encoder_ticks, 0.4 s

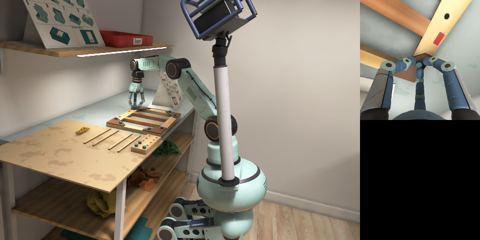R joints 30 36 56 7 77 -30, 548 -299 41, 0 0 -100, 100 -3 0, 21, tips 0 -20 147, 14 8 147, -17 10 147. Torso joints 69. Base. Camera -142 1296 534, 23 -92 -31, -95 -27 12
2392,2453,2687,2129,2923,1710,21,0,-20,147,14,8,147,-17,10,147,69,0,0,2048

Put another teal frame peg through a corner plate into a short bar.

2393,2451,2679,2129,2932,1710,23,0,-19,147,17,9,147,-18,10,147,69,0,0,2048
